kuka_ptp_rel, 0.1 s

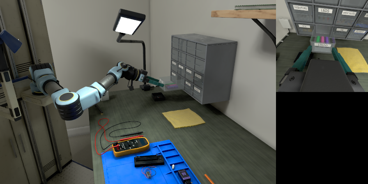R joints 117 99 99 120 -144 58 56, 518 -688 140, 64 -64 -42, -71 -71 0, 70. Torso joints 587. Camera -512 -1164 541, 79 48 -37, 50 -86 -4

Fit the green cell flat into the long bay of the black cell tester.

PTP_REL {A1 -0.11, A2 -1.07, A3 0.83, A4 -0.17, A5 1.37, A6 0.22, A7 -0.08}
GRIP(30.2)
